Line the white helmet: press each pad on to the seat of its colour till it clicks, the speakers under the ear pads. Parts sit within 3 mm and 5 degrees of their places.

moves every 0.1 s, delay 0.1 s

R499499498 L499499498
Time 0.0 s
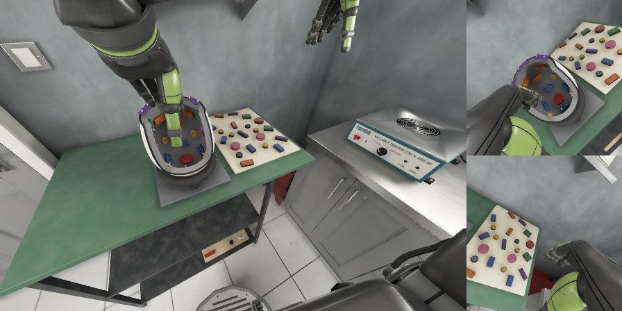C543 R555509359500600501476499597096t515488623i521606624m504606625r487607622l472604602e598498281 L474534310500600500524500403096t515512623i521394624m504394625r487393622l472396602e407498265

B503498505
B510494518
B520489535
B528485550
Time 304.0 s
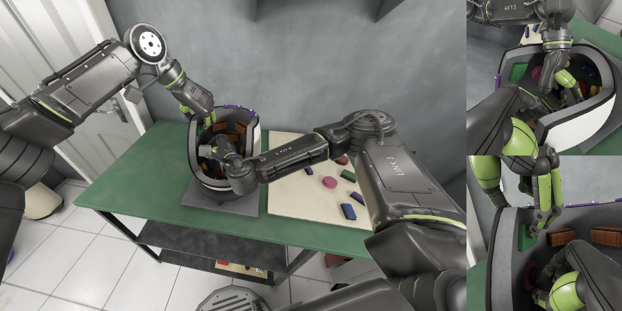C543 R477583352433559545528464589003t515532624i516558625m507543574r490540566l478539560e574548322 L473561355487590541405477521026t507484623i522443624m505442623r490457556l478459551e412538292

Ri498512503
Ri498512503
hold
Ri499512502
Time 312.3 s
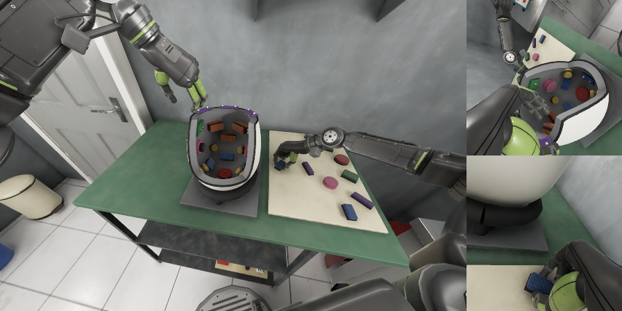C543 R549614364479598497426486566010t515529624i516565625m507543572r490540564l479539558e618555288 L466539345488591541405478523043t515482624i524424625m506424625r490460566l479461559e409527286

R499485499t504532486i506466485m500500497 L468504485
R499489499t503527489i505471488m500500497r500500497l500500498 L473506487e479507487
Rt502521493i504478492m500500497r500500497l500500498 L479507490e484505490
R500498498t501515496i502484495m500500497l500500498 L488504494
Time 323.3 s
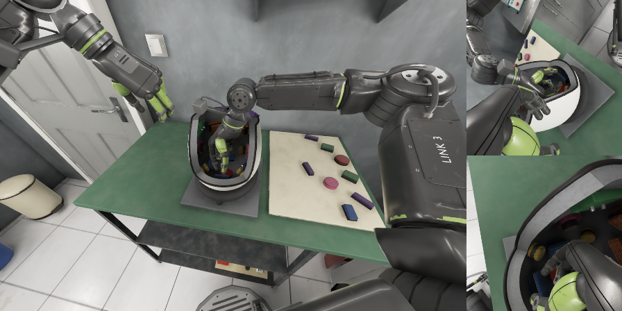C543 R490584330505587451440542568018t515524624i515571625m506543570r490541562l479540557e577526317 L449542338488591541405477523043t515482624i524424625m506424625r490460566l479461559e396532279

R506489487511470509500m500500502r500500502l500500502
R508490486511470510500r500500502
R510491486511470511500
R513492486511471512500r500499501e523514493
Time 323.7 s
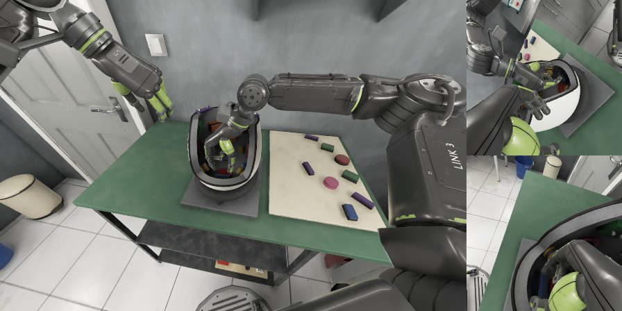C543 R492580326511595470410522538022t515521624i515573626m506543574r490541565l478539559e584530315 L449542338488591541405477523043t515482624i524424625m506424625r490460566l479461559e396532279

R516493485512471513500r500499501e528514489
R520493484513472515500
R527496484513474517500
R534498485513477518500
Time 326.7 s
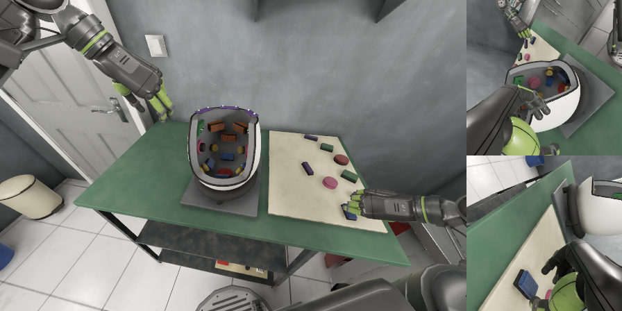C543 R595609310507584554401499513022t515521624i515573626m506543574r490540566l478540559e623549212 L449542339488591541405477523043t515482624i524424625m506424625r490460566l479461559e395532280

hold
hold
R500505499
R500511498501501500500
R500511499
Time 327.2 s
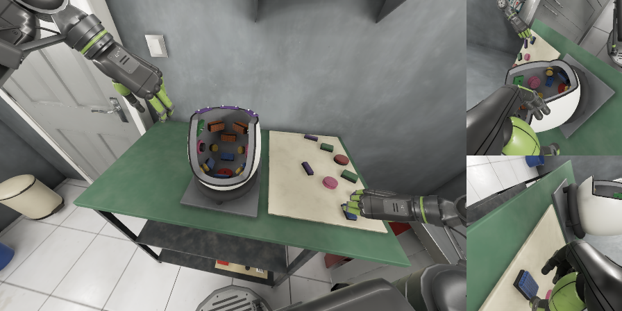C543 R595610310507584554401499513022t515521624i515573626m506543574r490540566l478540559e623549212 L449542339488591541405477523043t515482624i524424625m506424625r490460566l479461559e395532280

R499510499t500501500i500497499
R499508499t501506499i501492498m500500499r500500499
R499505499t500504500i500494500m500501500r500501500
Rt500504500r500500501
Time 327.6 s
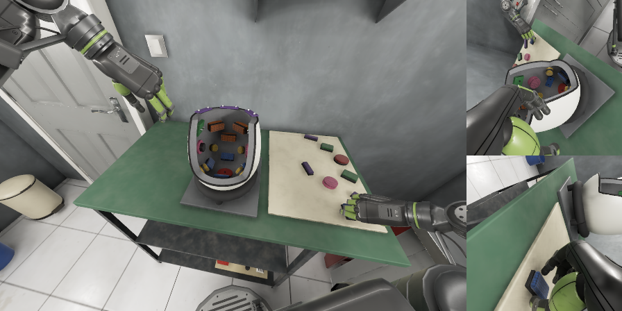C543 R595615310507583555401499514019t515522624i515571625m506543574r490540566l478540559e623551213 L449542339488591541405477523043t515482624i524424625m506424625r490460566l479461559e395532280

Rt500502501i500498501r500500501
Rt500503500i500497500m500500501
Rt501511497i502487496m500500499r500500499
Rt503530489i505469487m500500497r500500497l501500498
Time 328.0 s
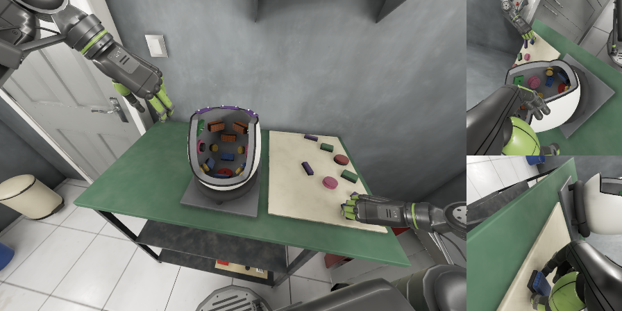C543 R595616311507583555401499514014t515526625i515567626m506544574r490540566l478540559e623551213 L449542339488591541405477523043t515482624i524424625m506424625r490460566l479461559e395532280

Rt504539482i507461480
Rt504536484i506465483m500500497r500500497l501500497
Rt504534485i505467484m500500497r500500497
R499496499t505530488i505470487m500500497r500500497l501500498
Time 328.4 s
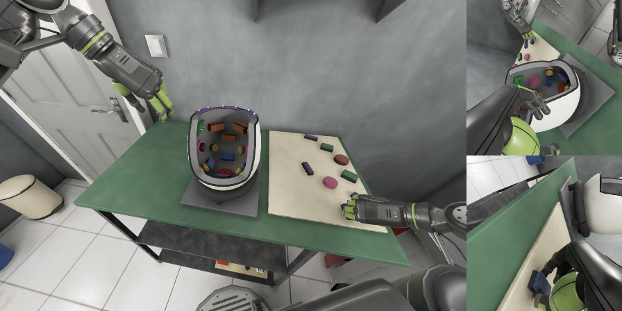C543 R595616310507583555401499514011t514528624i516564625m506544570r490540563l479540557e623551213 L449542339488591541405477523043t515482624i524424625m506424625r490460566l479461559e395532280

R499492499t504525491i504475490m500500497r500500497l500500498
R499487499t503520494i503480493m500500497r500500497l500500498
R499484499t501515495i502484495m500500497l500500498
R499489499t501512497i501487496m500500497r500501497l500501498
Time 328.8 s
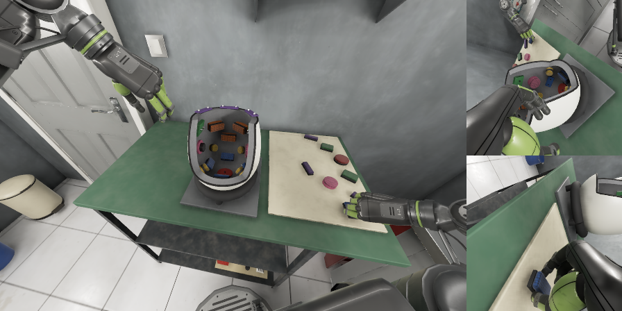C543 R595612310507583555401499514011t515528624i516565625m506544567r490540560l479540554e623550212 L449542339488591541405477523043t515482624i524424625m506424625r490460566l479461559e395532280

Rt501511497i502489497m500500497l500501498
R500499500m500501498l500501498
Rt501516496i502485496r500501499
Rt502522493i503479493l500501499
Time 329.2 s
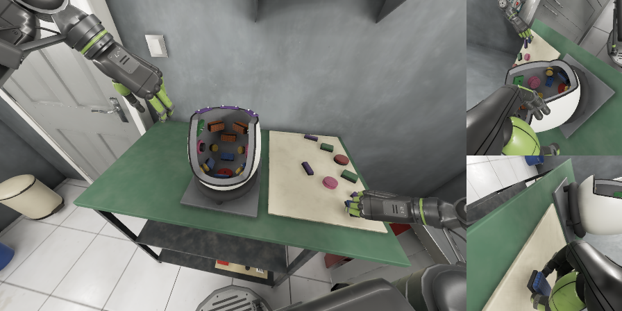C543 R595611310507583555401499514013t515527624i515565625m506544563r490541557l478541552e623549212 L449542339488591541405477523043t515482624i524424625m506424625r490460566l479461559e395532280

Rt503525492i504476491r499501499
R497494499500498500500t502523493i504477492r499501499
R494485501500496500500t502521494i504479493
R485477504500491499500t502519494i503480493r500501499
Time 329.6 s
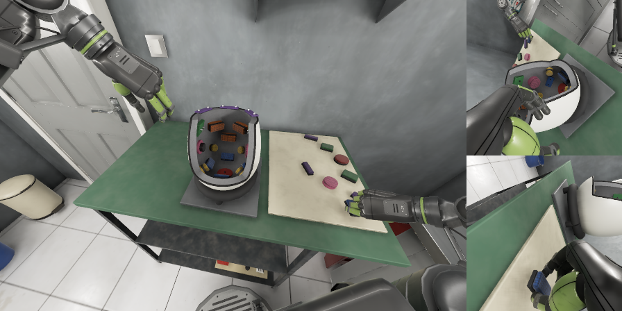C543 R594609310506584555401499512012t515528624i515565625m506545563r490542556l478542551e623549212 L449542339488591541405477523043t515482624i524424625m506424625r490460566l479461559e395532280

R472473508499484499500t501517496i502483495
R461470512498479498500t501514496i501485496
R454466514498476496500t501513497i502487497r500501500
R450463514498477495500t501510497i502489497
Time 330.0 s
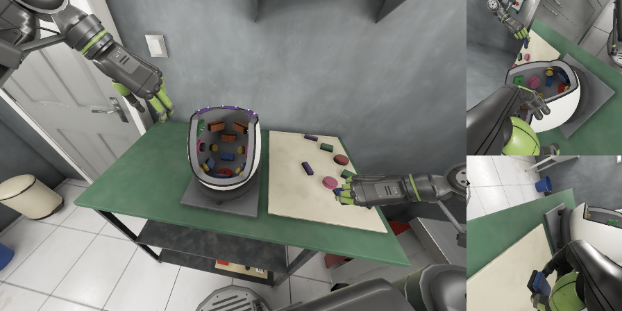C543 R580597315495585553401502486012t515527624i515565626m506545563r490543556l478542551e626548222 L449542339488591541405477523043t515482624i524424625m506424625r490460566l479461559e395532280

R450461513497480494500t500507498i501491497
R451460512497486492500t500505499i501493498
R452459513498493491500t501507499m500500501r500499501l501499501
R453459513498500491500t501512497i502490497m500500502r500499502l501499502
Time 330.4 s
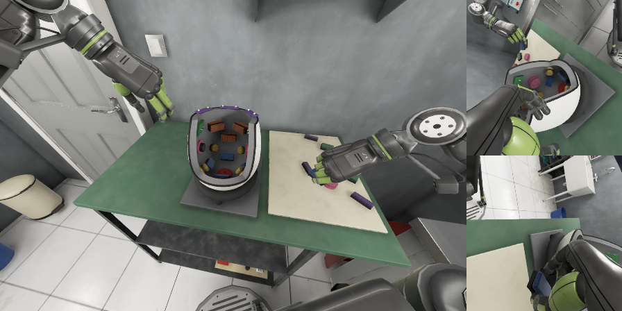C543 R559580320491588547409512461014t515526624i515565625m506545563r490543556l478542551e630548250 L449542339488591541405477523043t515482624i524424625m506424625r490460566l479461559e395532279

R454459513498507491500t502519495i503483495
R454459513499515491500t502520494i503482494m500500501r500501500l500501500e462492581
R454459514500522491500t502520494i503481494m500500499r500501499l500501499e454478573
R454460515503526492500m500500498r500501498e445468564
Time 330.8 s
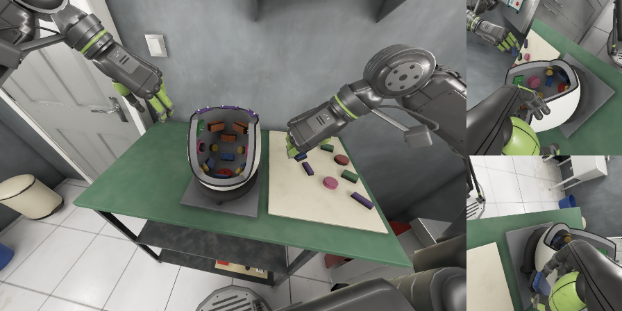C543 R540562327511589545406524475012t515527624i516565625m506545565r490543558l478541552e620548285 L449542339488591540405477523043t515482624i524424625m506424625r490460566l479461559e395532279

R454464516506529493500t501519495l500500499
R455469516509529495500t501518495i502482494
R457477515511524497500
R459488516511518497500t502516496i502484495
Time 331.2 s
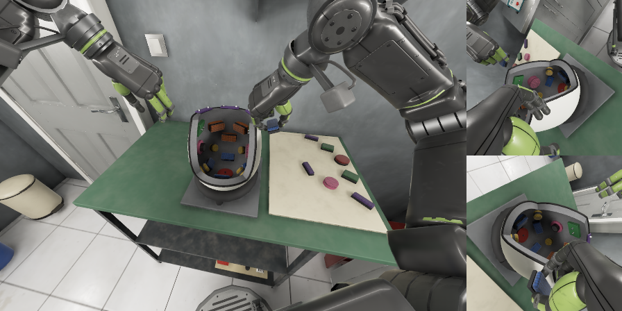C543 R522547334537582543407533518012t515528624i516565625m506545563r490543556l478542551e596533309 L449542338488591540405477523043t515482624i524424625m506424625r490460566l479461559e396532279

R459499516509513497500t502514496i502486496
R461512515506507496500t501512497i501487497
R468525512503502493500i501488497
R477536509499498490500t501511497i501488497e472507510
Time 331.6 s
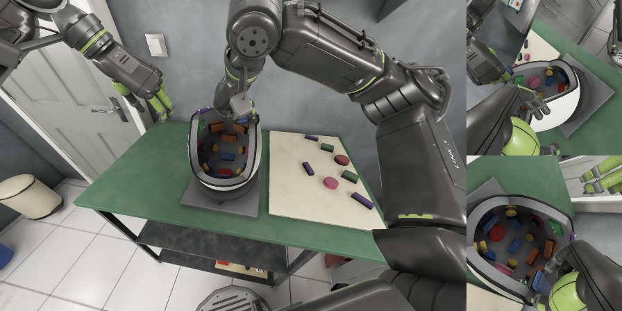C543 R505548341550575544414535537012t515527624i515565626m506545563r490543556l478542551e575526317 L449542338488591541405477523043t515482624i524424625m506424625r490460566l479461559e396532279

R485544506494495488500t501509498i501490497
R492547503491493488500t501506499i501493498
R497547501490492488500t501505499i501494498m500500502r500499501l501500501
R500544500489491489500i501495499m500500503r500499502l501499502
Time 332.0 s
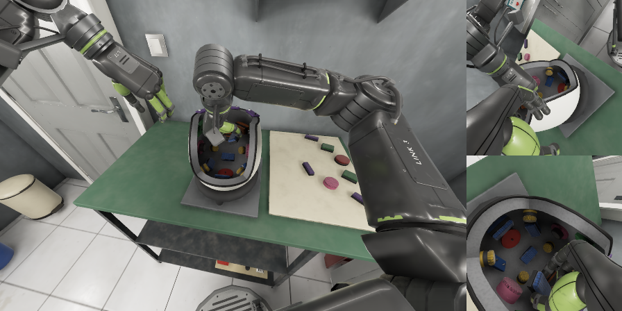C543 R499567344560569541420554526013t515527624i515565626m506545563r490543556l478542551e564531322 L449543338488591541405477523043t515482624i524424625m506424625r490460566l479461559e396532279

R502542498489491490500t501508498i501493498
R503539497489491491500t501512497i502488497m500500501
R504536497489491492500t501515496i502485496m500500499r500500499l500501499e495518503
R505530497491493495500t501517495i502482495m500500498r499501498e499514502
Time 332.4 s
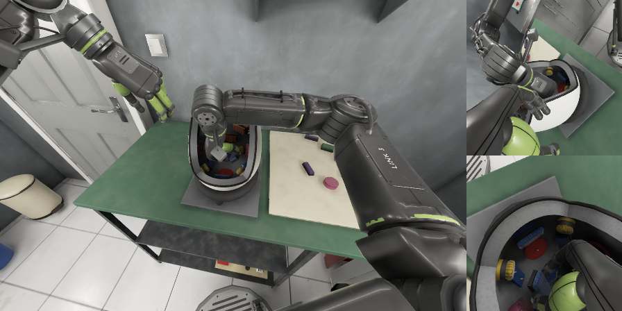C543 R500586344565566538427569505013t516527624i515565625m507544565r490542558l479541553e561541324 L449542338488591541405477523043t515482624i524424625m506424625r490460566l479461559e396532279

R507520497494495497500e502511501
R506511497t501516496i503484495l500500499e503506500
Rt500513497i502486496
R501499499t500510498i502489497m500501499
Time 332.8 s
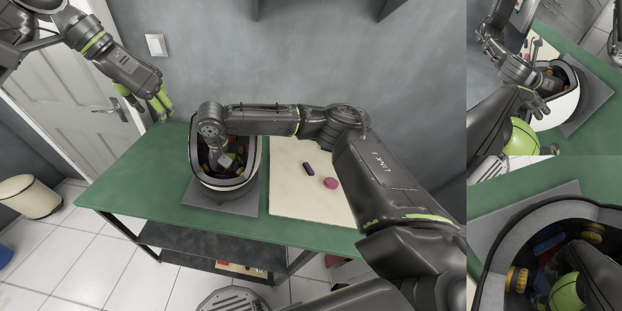C543 R502594343566566537431572495012t516527624i515565626m507544563r489543556l478542551e561545324 L449542338488591540405477523043t515482624i524424625m506424625r490460566l479461559e396532279

Rt500508498i501492498
Rt501506498i501494498
Rt500505499i500495499m500499502r500500501l501500501
R501499499i500496499m500499503r500499502l501499502
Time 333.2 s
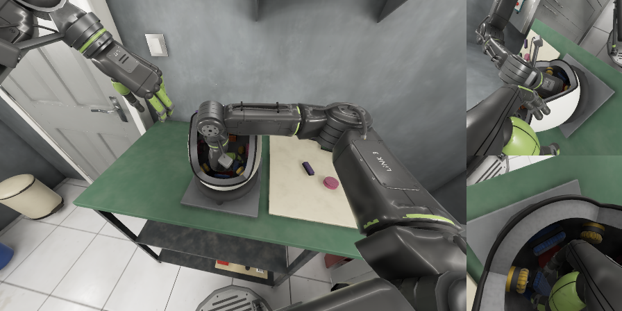C543 R502594343565566537430572495014t515526624i515565625m507545563r489543556l478542551e561545324 L449542338488591541405477523043t515482624i524424625m506424625r490460566l479461559e396532279

R502499499t500510498i501491498m500499504r500499503l501499503
Rt501515496i502485495m500500502r500499501l500499501
Rt502516496i503484495m500500499r500500499l500501499
Rt501514497i502485496m500501498r500501498
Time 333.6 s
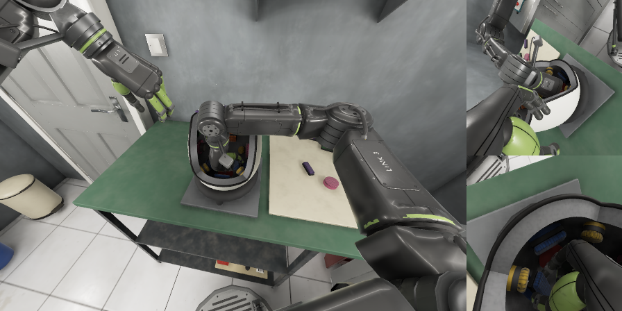C543 R503594343565566537430572495012t515527624i515565625m507544566r490542559l478540553e562545324 L449542338488591541405477523043t515482624i524424625m506424625r490460566l479461559e396532279

Rt501515496m500501498r500501498
R501499499i502485496m500501498l500500499
R503500499499500501500t501513497i502487496l500500499
R505502499t501509498i502490497r500501499
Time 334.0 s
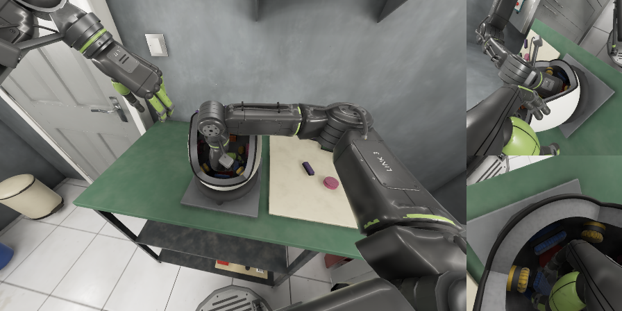C543 R503594343565566537430572495013t515527624i515565626m507545563r490543557l478541552e562545324 L449542338488591541405478523043t515482624i524424625m506424625r490460566l479461559e396532279

R505502498499499501500t501507498i501492498
R504502498t501506499i501494499m500499501r500500501l501500501
R503501498500500500500m500499502
R503502498t501510498i502490498r500499501
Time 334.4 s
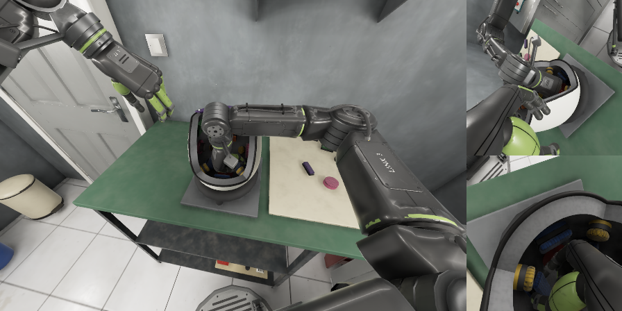C543 R504596343564567537429571494013t515527624i515566626m507545563r490543557l478542552e564546324 L449542338488591541405477523043t515482624i524424625m506424625r490460566l479461559e396532279

R503502498t500508498i501491498
R504502498t500506499i500493498
Rt500505499i500495499m500500501r500500501l500499501
Rt501504499m500500502r500499502l501499502
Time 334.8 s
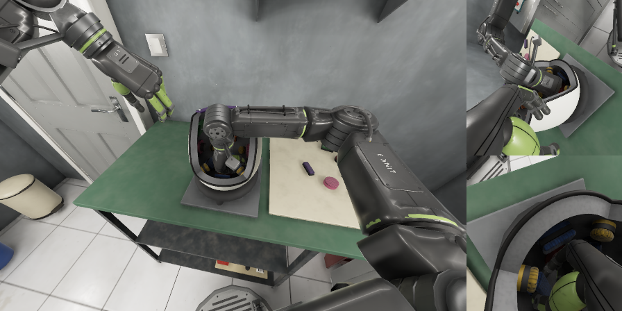C543 R505596343564567537429571494013t514527624i515565626m507544565r490542557l478541552e565547324 L449542338488591541405478523043t515482624i524424625m506424625r490460566l479461559e396532279

Ri501496499m500500503r500499503
Rt502503499m500500503l501499502
Rt502508498i501491498m500500503r500499502l500499502
R503500499t503524492i504476491
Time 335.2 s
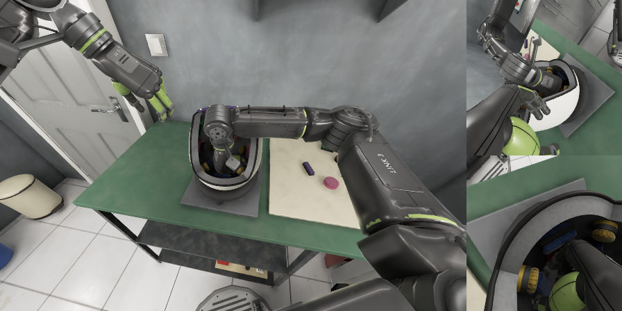C543 R505596343564567537429571494013t514526624i515566626m507544568r490541560l479540555e565547324 L449542338488591541405478523043t515482624i524424625m506424625r490460566l479461559e396532279

R505500499t506542481i508460479m499500500r500500499l500501500
R506500498t509552469i512450466m500500497r500501498l501501498
R508500498r500501497
R510502499t509549471m500500497l500501498
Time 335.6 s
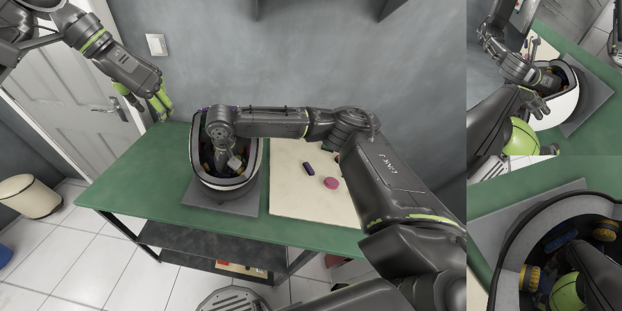C543 R507596343564567537429571494009t514531623i515567625m507544567r490541560l479540554e567547324 L449542338488591541405478523043t515482624i524424625m506424625r490460566l479461559e396532279

R510504499t508544473i513446464m500500497r500501497l500501498
R510507498t508541475i514443463
R511509499
Rt509542473i513443467m500501499l500501499
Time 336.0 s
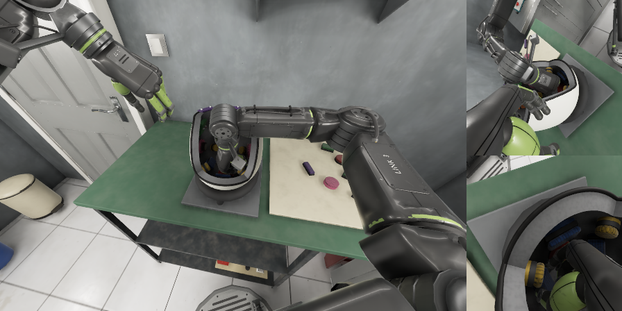C543 R508596343563568538429570495007t513536622i514572624m507544564r490542557l479541552e569547324 L449542338488591541405478523043t515482624i524424625m506424625r490460566l479461559e397532279

hold
hold
R504503499499500499500t505523490i506467490
R499498499500500500500t500499500i500499500m500499500l500499500
